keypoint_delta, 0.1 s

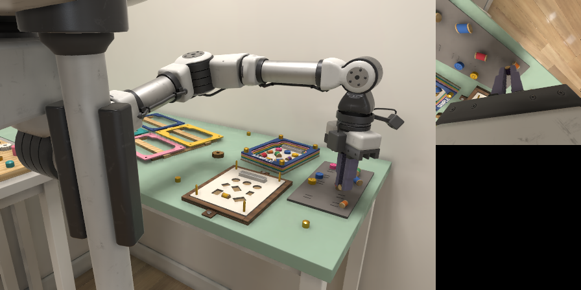R 269 317 639, -1 100 0, 30 0 -95, 11. Base. Camera 371, 0 35 94, 100 -1 0

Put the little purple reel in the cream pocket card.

R448490512488501486494500499 B500500500
